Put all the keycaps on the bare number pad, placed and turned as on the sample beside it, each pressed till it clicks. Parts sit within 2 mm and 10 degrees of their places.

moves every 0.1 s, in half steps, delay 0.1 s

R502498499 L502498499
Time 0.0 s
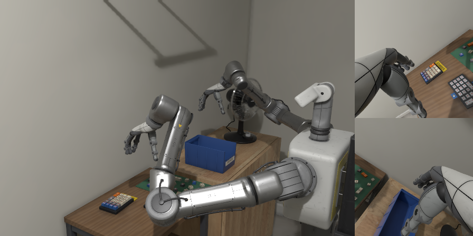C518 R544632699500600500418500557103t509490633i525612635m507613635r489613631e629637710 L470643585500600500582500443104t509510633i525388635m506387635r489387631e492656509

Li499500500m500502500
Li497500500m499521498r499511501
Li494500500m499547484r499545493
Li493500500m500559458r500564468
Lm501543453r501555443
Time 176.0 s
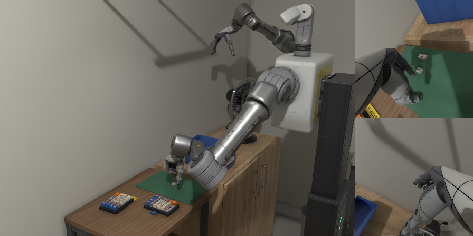C518 R560569748500600500420500560103t509490633i525612635m507613635r489613631e649556777 L502698646503600496542495409025t514478634i516420636m507453580r490456571e527637537

L519512603504428507500
L520526593501436506500
L516532568501454506500
L512530542500472504500
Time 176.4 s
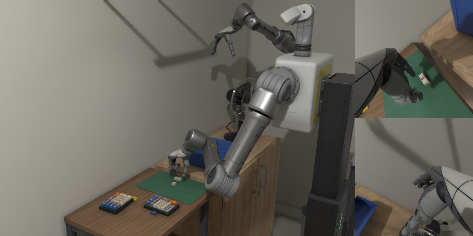C518 R560569749500600500420500560103t509490633i525612635m507613635r489613631e649556777 L505702667502600500580498440025t514478634i516420636m507453580r490456571e544660564

L508518516499486503500
hold
L501500497501500502500
L501500497
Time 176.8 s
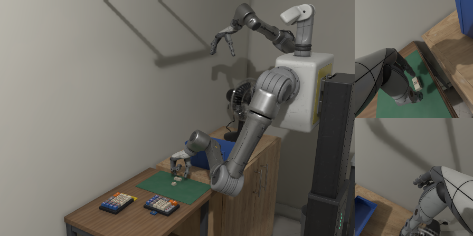C518 R560569748500600500420500560103t509490633i525612635m507613635r489613631e649556777 L506705671500600500585500448025t514478634i516420636m507453580r490456571e549664572

hold
hold
hold
hold
L498498497
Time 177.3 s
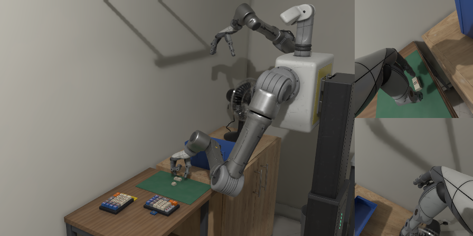C518 R560569749500600500420500560103t509490633i525612635m507613635r489613631e649556777 L506705671500600500585500447025t514478634i516420636m507453580r490456571e549665572

hold
hold
L501500497
L493508497
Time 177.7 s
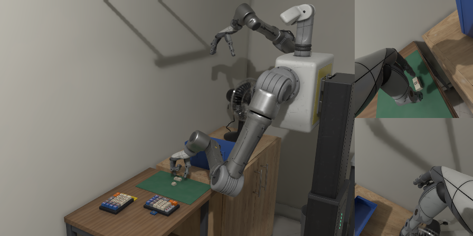C518 R560569749500600500420500560103t509490633i525612635m507613635r489613631e649556777 L506705671500600500585500447025t514478634i516420636m507453580r490456571e549664572

L486514497
L487514498
L492512498t501497500i500503500
L496506498t501494500i500506500
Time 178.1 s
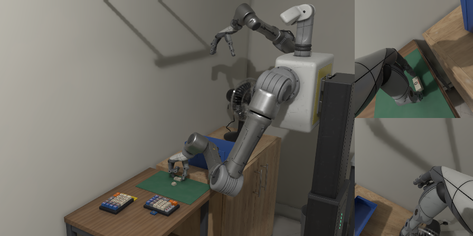C518 R560569749500600500420500560103t509490633i525612635m507613635r489613631e649556777 L504708671500600500585500447025t514478634i516420636m507453580r490456571e549664572

L501502497t501494500i500506500
Lt501495500i500506500e494496501
L502500499t500499499i500503499
Lt500496499i501507498m500500498r500500499
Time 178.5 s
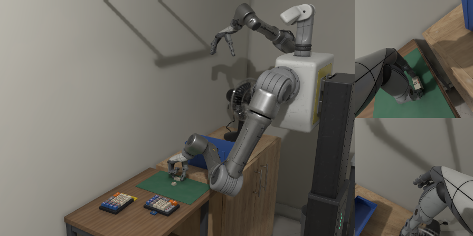C518 R560569749500600500420500560103t509490633i525612635m507613635r489613631e649556777 L503709671500600500585500448018t515473634i516424636m507453580r490456571e548664572

Lm500500497r500500497
L501496497t500494499m500500496
L501484497t500494499i500505499m500500497r500500497
L499472494t500494499m500500497r500500497
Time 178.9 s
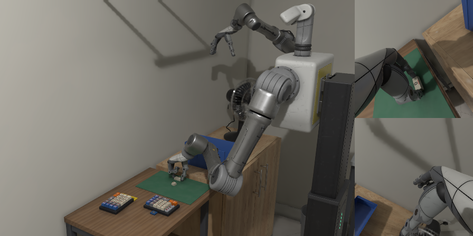C518 R560569749500600500420500560103t509490633i525612635m507613635r489613631e650556777 L503709671500600500585500447017t515473634i517426635m507453577r490456568e548664572

L497472476500512500500t500494499m500500497
L494478452500528500500
L489488417500550500500t500494499m500499498r500499499
L487496388500568500500e432412352
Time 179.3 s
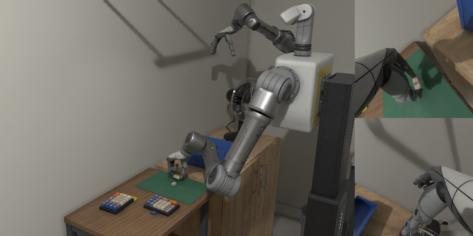C518 R561569749500600500420500560103t509490633i525612635m507613635r489613631e650556777 L502704664499600500576500436017t515473634i516426635m507453573r490456566e545661565

L485494373502576499500
L485492373501576497500
L484486376500576496500
L484480378500576496500
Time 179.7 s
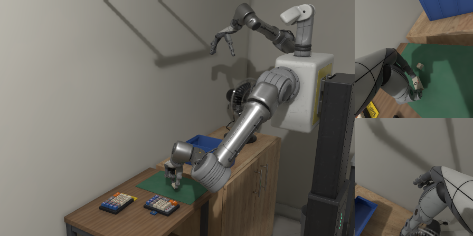C518 R560568748500600500420500560103t509490633i525612635m507613635r489613631e650556777 L499703638499600499530500405018t515473634i516426635m507452572r490455565e530638534

L484482390501566497500
L485488403501554497500
L485494411498550497500
L486496412498550497500e479436504
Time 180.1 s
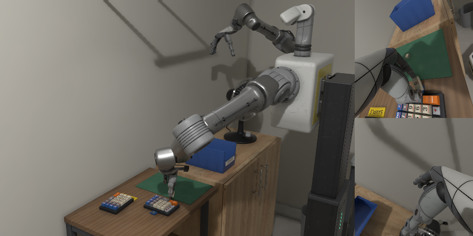C518 R560569748500600500420500560103t509490633i525612635m507613635r489613631e649556777 L496701616499600500484500401018t515473634i516426635m507452572r490455565e515601524

L490496415498552497500e504486491
L495500428501548497500
L497506445501536497500
L497508469498520497500
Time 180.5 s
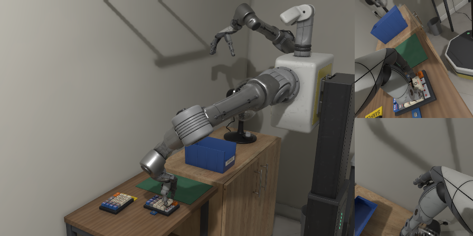C518 R560568748500600500420500560103t509490633i525612635m507613635r489613631e649556777 L494701599499600501450500413018t515473634i516426635m507452572r490455565e514593522

L500504488498508497500
hold
hold
L502498499t500495499
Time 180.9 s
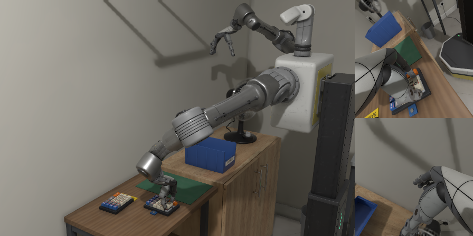C518 R560569748500600500420500560103t509490633i525612635m507613635r489613631e649556777 L493702596500600500445501416018t515473634i516426635m507452572r490455565e514595522

L500500500498502501500
L499506503498504501500t500495499
L499510503t500494499
L501512502t500494499
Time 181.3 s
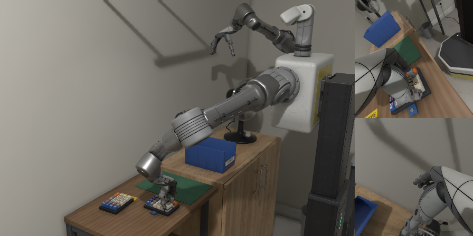C518 R560569748500600500420500560103t509490633i525612635m507613635r489613631e649556777 L493703597500600500444500417018t515473634i516426635m507452572r490455565e513595523

L503510501t500494499
Lt500495499
L502500499501500502500t500497500i501502500
L502498499t500500499i500501500
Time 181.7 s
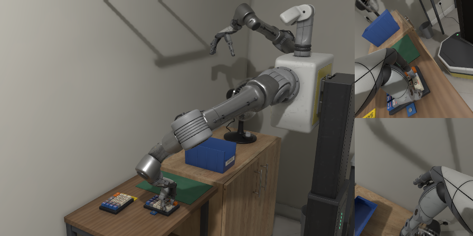C518 R560569748500600500420500560103t509490633i525612635m507613635r489613631e649556777 L493705597500600500444500417018t515473634i516426635m507452572r490455565e513597524

L503496501t500501500i500499500
hold
Lt500501500i500499500
Lt500501500i500498500
